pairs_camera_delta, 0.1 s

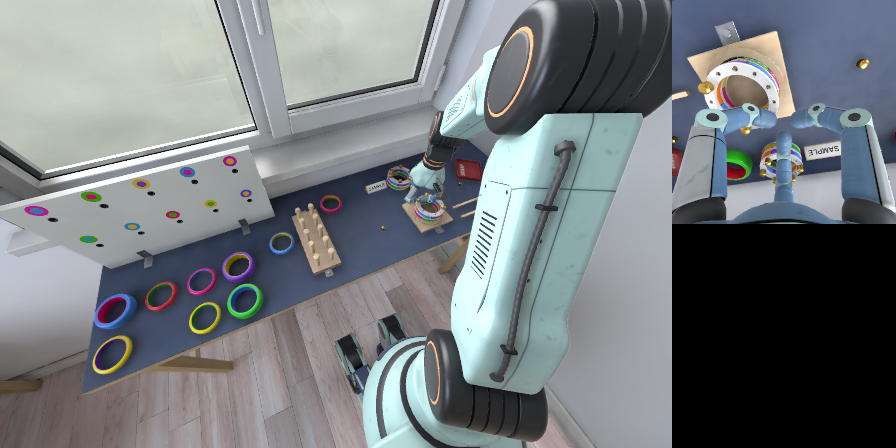R 264 -82 735, -1 56 83, -93 -30 19, 19, tips 0 -18 132, 15 8 132, -15 8 132. Base. Camera 640, 0 -56 -83

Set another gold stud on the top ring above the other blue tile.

position x=-36 y=+16 z=-17 rotation rx=-0.2 ry=-0.9 rz=-1.4 grip=+1 thumb thumb_x=+0 thumb_y=+0 thumb_z=+0 index index_x=+0 index_y=+0 index_z=+0 middle middle_x=-1 middle_y=+1 middle_z=+1 | base forward=+0 left=+0 turn_left=+0.0
